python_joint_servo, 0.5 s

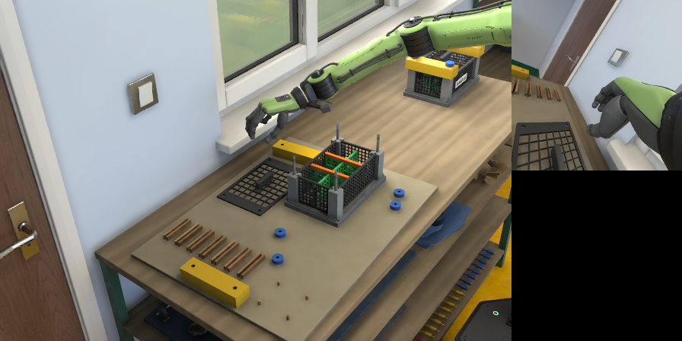R joints -16 73 56 0 87, 430 -767 176, 43 -28 -86, 69 -51 51, 36, tips 15 21 125, 24 72 125, 7 72 125, -10 40 66. Torso joints 800. Base. Camera 1543 197 1037, -62 -55 -55, -64 77 -6
arm.servo_j([-0.277, 1.279, 0.975, 0.005, 1.514])
arm.gripper.move(0.036)
arm.move_thumb(0.015, 0.021, 0.125)
arm.move_index(0.024, 0.072, 0.125)
arm.move_middle(0.007, 0.072, 0.125)
arm.move_ring(-0.010, 0.040, 0.066)
torso.move(0.800)
base.move(0.000, 0.000, 0.000)

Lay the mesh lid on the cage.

arm.servo_j([0.071, 1.106, 0.831, -0.313, 1.350])
